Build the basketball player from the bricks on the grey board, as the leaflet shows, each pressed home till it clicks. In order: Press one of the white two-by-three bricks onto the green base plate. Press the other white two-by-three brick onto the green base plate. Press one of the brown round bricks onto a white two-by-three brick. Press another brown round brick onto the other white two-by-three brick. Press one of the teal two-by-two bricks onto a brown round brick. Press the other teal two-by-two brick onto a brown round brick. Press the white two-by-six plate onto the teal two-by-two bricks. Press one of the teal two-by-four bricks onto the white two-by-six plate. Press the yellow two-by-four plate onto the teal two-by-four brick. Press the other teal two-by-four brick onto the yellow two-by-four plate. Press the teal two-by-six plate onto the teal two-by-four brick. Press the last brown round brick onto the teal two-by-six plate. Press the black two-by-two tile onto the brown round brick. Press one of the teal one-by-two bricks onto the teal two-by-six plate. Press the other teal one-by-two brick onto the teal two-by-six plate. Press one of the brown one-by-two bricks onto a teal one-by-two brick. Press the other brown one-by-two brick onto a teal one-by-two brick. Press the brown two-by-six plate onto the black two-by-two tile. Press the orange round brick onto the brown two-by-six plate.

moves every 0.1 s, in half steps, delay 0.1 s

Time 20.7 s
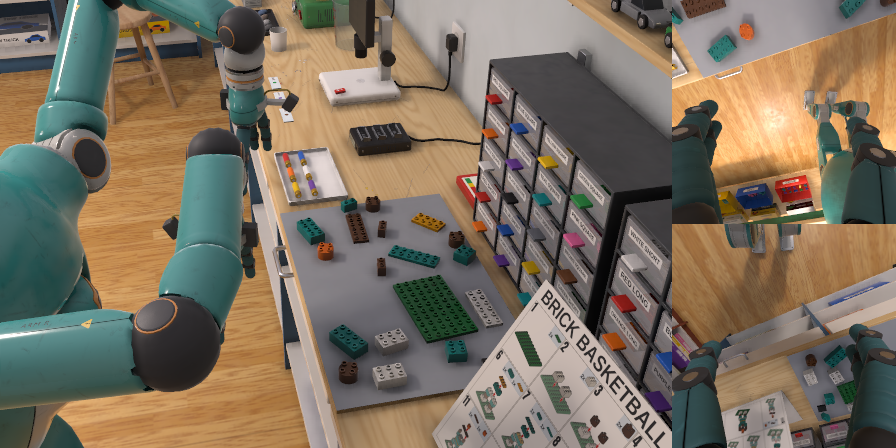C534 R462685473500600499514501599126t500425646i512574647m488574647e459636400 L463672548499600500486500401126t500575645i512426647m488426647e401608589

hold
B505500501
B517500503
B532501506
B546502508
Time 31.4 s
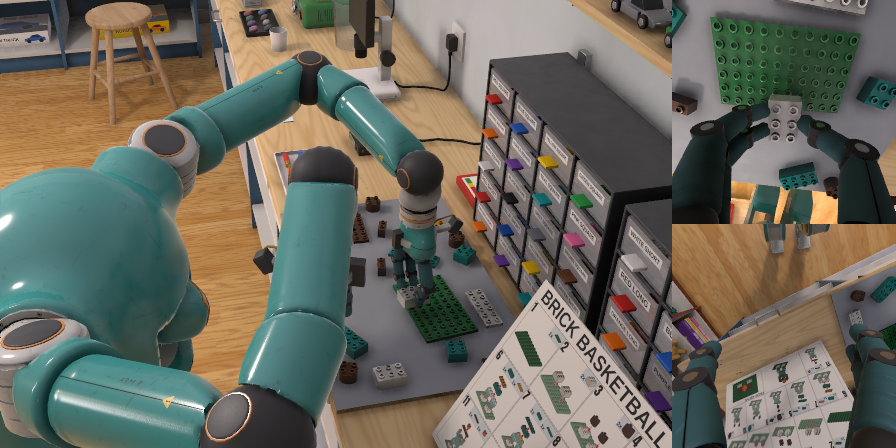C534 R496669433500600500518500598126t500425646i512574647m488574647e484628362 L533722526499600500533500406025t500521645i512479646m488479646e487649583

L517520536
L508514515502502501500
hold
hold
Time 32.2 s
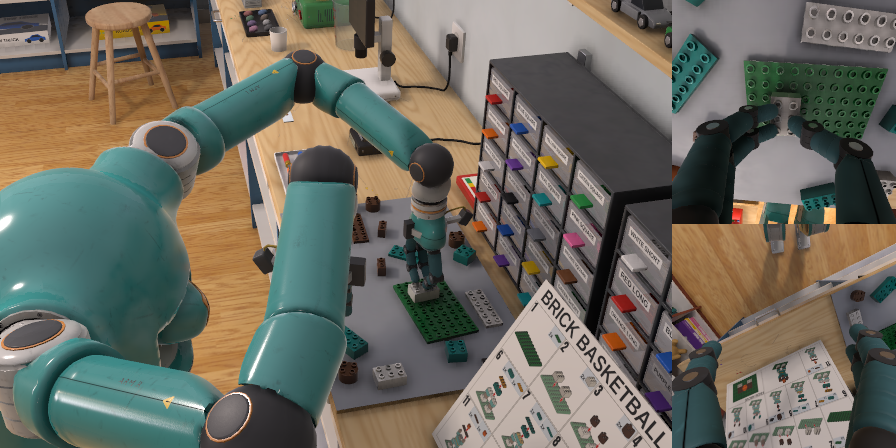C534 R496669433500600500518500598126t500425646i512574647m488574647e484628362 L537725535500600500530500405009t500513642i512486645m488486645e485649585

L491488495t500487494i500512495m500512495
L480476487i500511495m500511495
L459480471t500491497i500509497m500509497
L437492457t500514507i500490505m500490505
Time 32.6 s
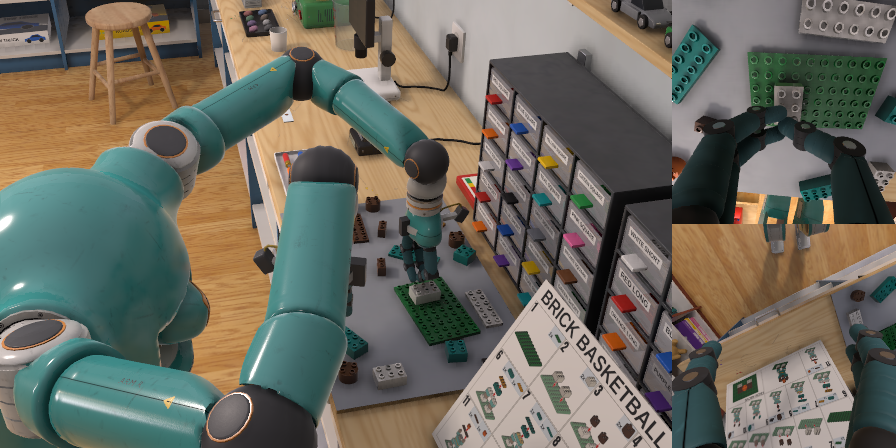C534 R496669433500600500518500598126t500425646i512574647m488574647e484628362 L535722534500600500530500405000t500503638i512495641m488495641e484648586

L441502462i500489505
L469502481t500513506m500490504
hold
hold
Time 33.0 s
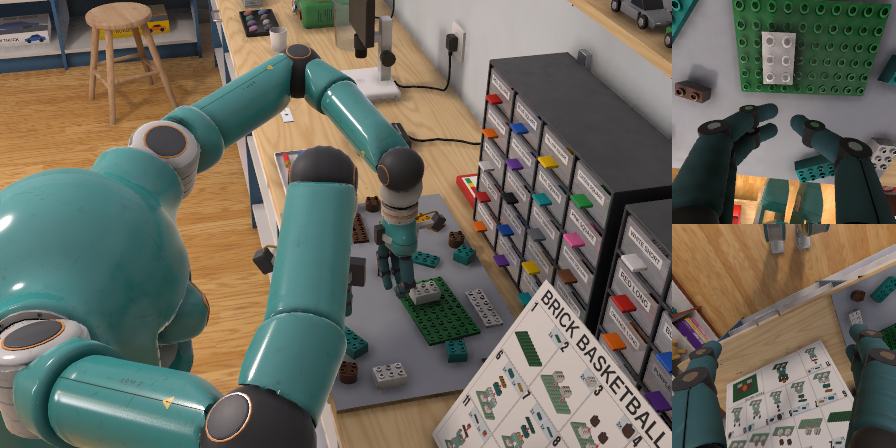C534 R496669433500600500518500598126t500425646i512574647m488574647e484628362 L525722527500600501530500405012t500515644i512486646m488486646e482647587

L500496500500500500500t500507500i500493500m500493500
L500490500t500513500i500487500m500487500
L500486500
L500486500
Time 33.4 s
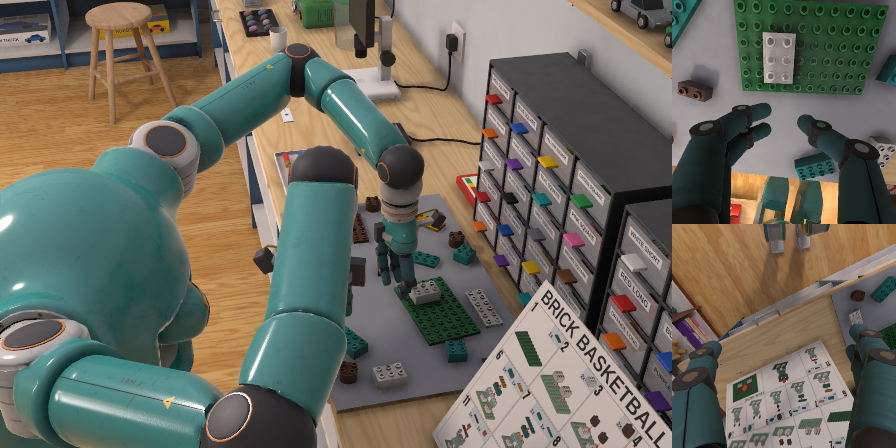C534 R496669433500600500518500598126t500425646i512574647m488574647e484628362 L525720527500600500530500405031t500525645i512477646m488477646e482647587

L500488500
L500492500
L500496500
hold
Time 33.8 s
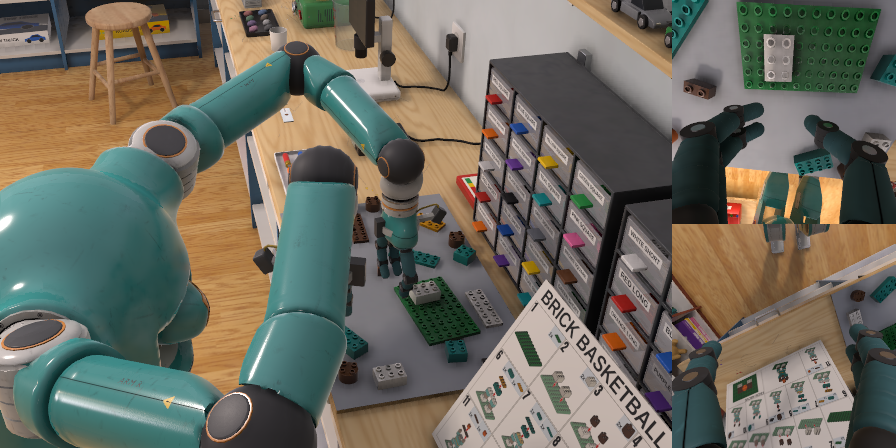C534 R496669433500600500518500598126t500425646i512574647m488574647e484628362 L525718527500600500530500405041t500530645i512472646m488472646e482646587

hold
L514500507
L530498516
L545498522499498502500
L553498524
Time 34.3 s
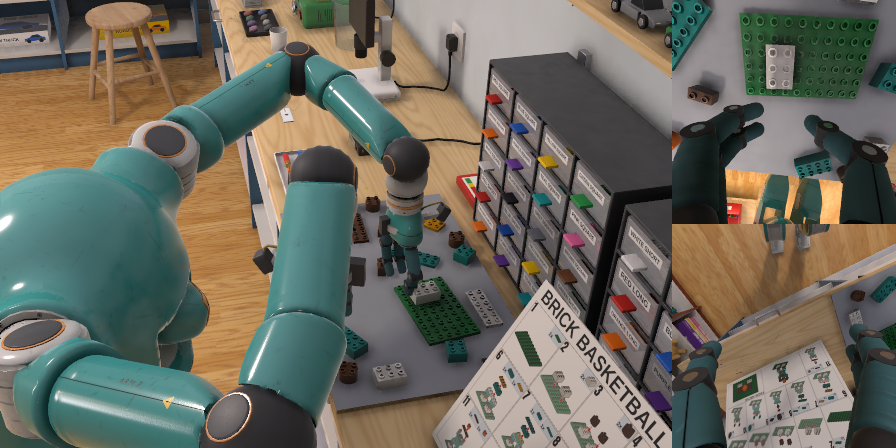C534 R496669433500600500518500598126t500425646i512574647m488574647e484628362 L527718528500600500530500405041t500530645i512472646m488472646e482646587

L546498520
L533498515
L518498509
hold
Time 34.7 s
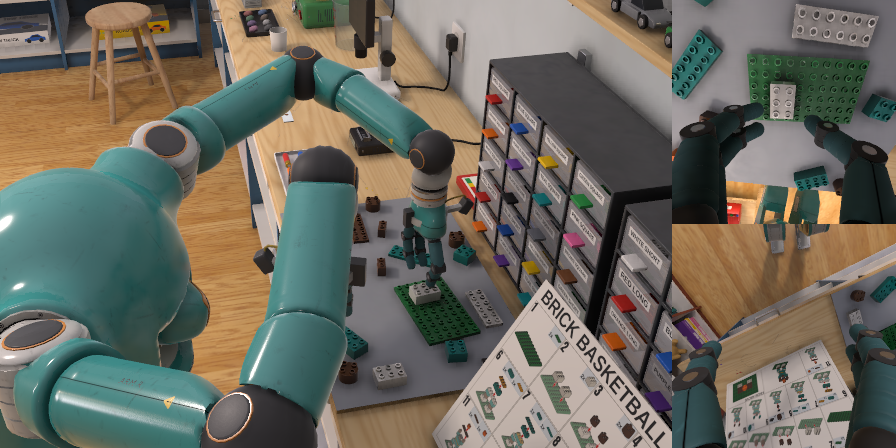C534 R496669433500600500518500598126t500425646i512574647m488574647e484628362 L536717533499600500531500405041t500530645i512472646m488472646e485648585

hold
hold
L500514500
L500528500
